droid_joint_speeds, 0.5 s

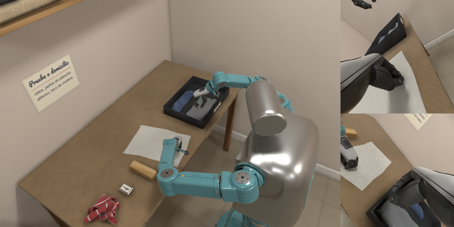R joints 72 56 -49 118 61 -83 37, 519 -242 1002, 0 0 -100, 97 26 0, 11, tips 15 34 124, 21 60 126, 4 60 125. L joints 84 21 -99 81 86 -31 -11, 536 -20 814, 4 -10 -99, -36 93 -11, 0, tips 14 -45 123, 21 -51 125, 5 -50 125. Torso joints 265. Base. Camera -10 786 2006, 43 -59 -68, -84 -55 -6

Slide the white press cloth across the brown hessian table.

[0.00, 0.00, 0.00, 0.00, 0.00, 0.00, 0.00, 0.88, 0.000, 0.000, 0.000, 0.000, 0.000, 0.000, 0.000, 0.000, 0.000, -0.01, 0.23, -0.02, 0.35, 0.00, 0.00, -0.12, 1.00, 0.000, 0.000, 0.000, 0.000, 0.000, 0.000, 0.000, 0.000, 0.000, 0.000, 0.000, 0.000, 0.000]
